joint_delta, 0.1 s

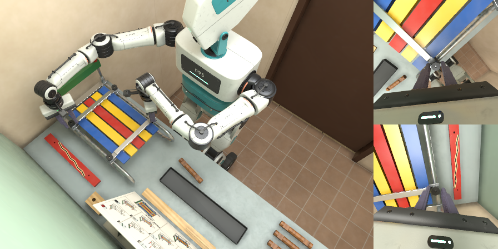R joints 92 36 -88 46 89 -93 -63, 611 -370 146, 0 0 -100, 96 -28 -1, 36. L joints 88 -8 -84 91 88 -96 64, 333 -119 146, 0 0 -100, -57 -82 0, 35. Torso joints 334. Base. Camera 714 417 1255, -36 -30 -88, -66 75 2

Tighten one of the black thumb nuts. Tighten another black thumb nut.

R501505493511503508231499 L497500499501497500775500 T502
